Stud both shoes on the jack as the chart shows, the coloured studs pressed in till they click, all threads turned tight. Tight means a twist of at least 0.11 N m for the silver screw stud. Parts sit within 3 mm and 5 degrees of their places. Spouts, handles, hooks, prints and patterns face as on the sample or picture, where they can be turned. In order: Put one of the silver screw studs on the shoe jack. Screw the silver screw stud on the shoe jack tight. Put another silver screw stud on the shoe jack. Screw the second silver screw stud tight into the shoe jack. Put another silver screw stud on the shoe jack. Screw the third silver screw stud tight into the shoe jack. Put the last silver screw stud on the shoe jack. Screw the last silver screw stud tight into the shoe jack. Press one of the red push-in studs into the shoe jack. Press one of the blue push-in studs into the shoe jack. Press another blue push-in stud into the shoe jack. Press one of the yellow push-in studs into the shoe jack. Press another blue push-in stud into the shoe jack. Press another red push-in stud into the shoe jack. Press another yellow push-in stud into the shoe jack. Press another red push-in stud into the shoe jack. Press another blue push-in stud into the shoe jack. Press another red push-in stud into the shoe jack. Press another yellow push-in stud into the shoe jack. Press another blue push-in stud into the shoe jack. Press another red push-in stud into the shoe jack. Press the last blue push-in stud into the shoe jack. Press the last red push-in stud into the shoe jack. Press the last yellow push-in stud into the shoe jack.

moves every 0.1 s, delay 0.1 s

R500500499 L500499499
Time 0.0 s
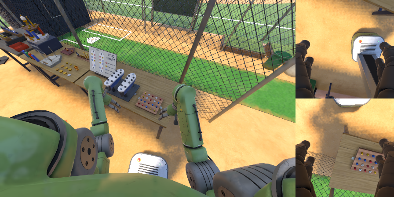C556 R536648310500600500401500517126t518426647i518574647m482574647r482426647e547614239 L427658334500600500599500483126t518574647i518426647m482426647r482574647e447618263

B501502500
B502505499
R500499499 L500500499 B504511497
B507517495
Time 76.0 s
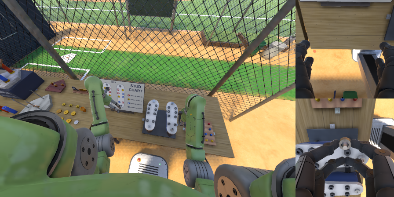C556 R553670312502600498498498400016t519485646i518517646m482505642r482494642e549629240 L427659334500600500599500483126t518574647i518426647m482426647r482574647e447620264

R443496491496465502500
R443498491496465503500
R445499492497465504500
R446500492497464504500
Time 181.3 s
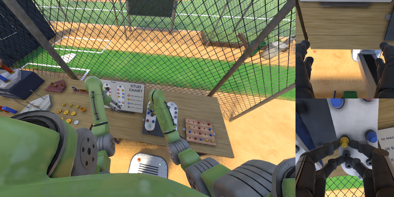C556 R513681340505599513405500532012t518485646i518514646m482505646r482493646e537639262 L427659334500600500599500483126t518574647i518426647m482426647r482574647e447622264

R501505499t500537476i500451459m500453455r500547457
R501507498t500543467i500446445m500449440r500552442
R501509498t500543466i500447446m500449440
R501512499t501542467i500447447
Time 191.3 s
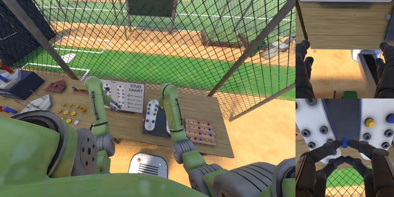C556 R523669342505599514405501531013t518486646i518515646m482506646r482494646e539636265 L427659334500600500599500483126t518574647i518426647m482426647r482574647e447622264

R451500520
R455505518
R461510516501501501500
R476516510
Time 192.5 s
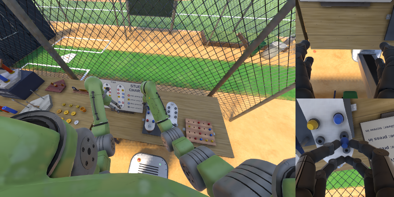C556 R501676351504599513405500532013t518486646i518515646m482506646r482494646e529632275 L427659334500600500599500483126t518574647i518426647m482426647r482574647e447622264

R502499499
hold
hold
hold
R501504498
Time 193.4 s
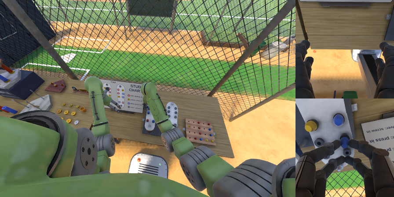C556 R501679351504599513405500532013t518486646i518515646m482506646r482494646e530633274 L427659334500600500599500483126t518574647i518426647m482426647r482574647e447622264

R501505499
R501502499
hold
hold
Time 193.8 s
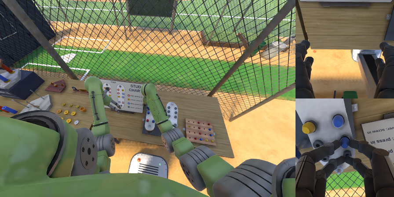C556 R501681351504599513405500532012t518486646i518515646m482506646r482494646e530633274 L427659334500600500599500483126t518574647i518426647m482426647r482574647e447622264

R501502499t500515494i500478490m500479489r500521489
R501505499t500531482i500458472m500460469r500540469
R501507498t500543467i500445448m500449444r500551444
R501510498t500543464i500445445m500449441r500551440
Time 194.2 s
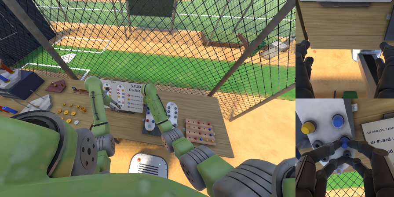C556 R501681352504599514405499532009t518487645i518513645m482505645r482495645e530633274 L427659334500600500599500483126t518574647i518426647m482426647r482574647e447622264

R501512498t500542465i500446446r500551441
R501514498t500542467m500450443r500551443
R501514498
Rt500542468
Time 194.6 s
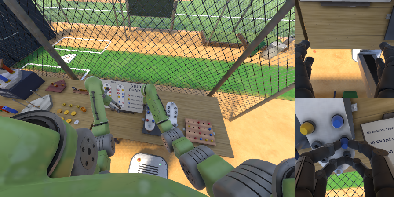C556 R501682353503599514405499532008t518487643i518512644m482504644r482496644e530633275 L427659334500600500599500483126t518574647i518426647m482426647r482574647e447622265

R502509498i500447449
R502504498
R502500498
R502497498
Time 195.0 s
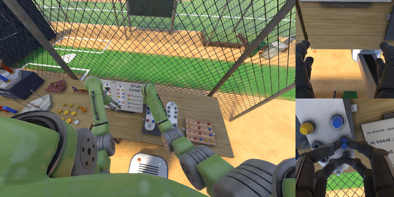C556 R501682352504599513405499532008t518487643i518512644m482504644r482496644e530633275 L427659334500600500599500483126t518574647i518426647m482426647r482574647e447622264

hold
R502497498
hold
hold
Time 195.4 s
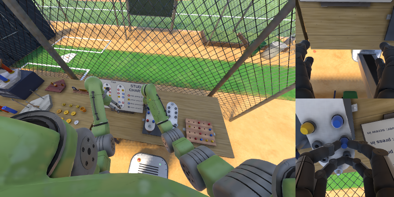C556 R501682351504599513405500533008t518488643i518512644m482504644r482496644e530633273 L427659333500600500599500483126t518574647i518426647m482426647r482574647e448622263

Rt500534478i500454464m500456460r500544460
R501498498t500512494i500481491m500481490r500519490
Rt500499500i500499500m500500501r500500501
R501497499t500498500i500500499m500501500r500499500
R501495499t500498500i500500499m500501499r500499499
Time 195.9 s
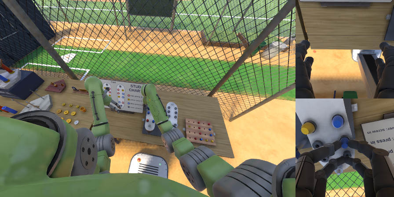C556 R501681351504599514405500533010t518487643i518514645m482505646r482494646e530634273 L427659333500600500599500483126t518574647i518426647m482426647r482574647e447622263

R501491499t500497500i500500499m500501499r500499499
R501485498i500502499m500502499r500498499
R504478498t500497501i500503501m500505500r500495500
R515475497t500497502i500504502m500511501r500489501
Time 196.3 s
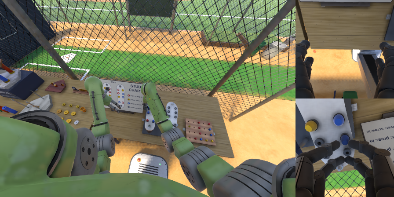C556 R501677351504599514405500532015t518484644i518515644m482508645r482492645e530632274 L427659334500600500599500483126t518574647i518426647m482426647r482574647e447622263

R528476495m500511501
R541484493t500498502i500503501m500508501r500492501
R551494492
R555499492
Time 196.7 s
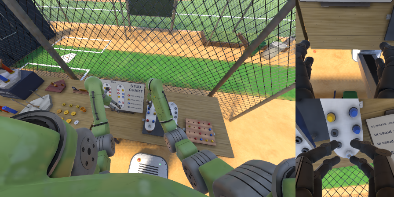C556 R512669350504599514405499532021t518481646i518518646m482518646r482482646e534633273 L427659334500600500599500483126t518574647i518426647m482426647r482574647e447622263

R555500492t500499500
R554500491
R554500491
R554500491
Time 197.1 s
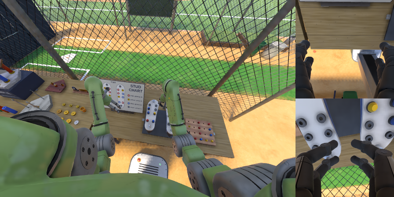C556 R537668346504599514405499532024t518480646i518520646m482519646r482480646e545636266 L427659334500600500599500483126t518574647i518426647m482426647r482574647e447622264

R554501491
R553502492
R553504492
R553509491
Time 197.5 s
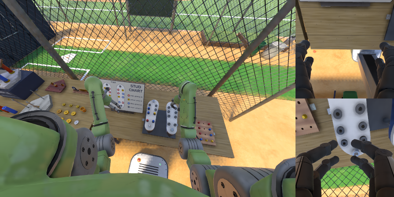C556 R560669343504599514405499532024t518480646i518520646m482519646r482480646e552637264 L427659334500600500599500483126t518574647i518426647m482426647r482574647e447622264

R551513491
R550518492
R548522492500500499500
R546526492
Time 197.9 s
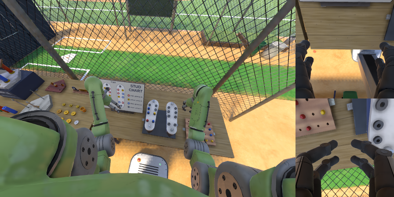C556 R582676340504599513405499532024t518480646i518520646m482519646r482480646e559638262 L427659334500600500599500483126t518574647i518426647m482426647r482574647e447622264

R543530493
R541532494
R540534493
R540535493
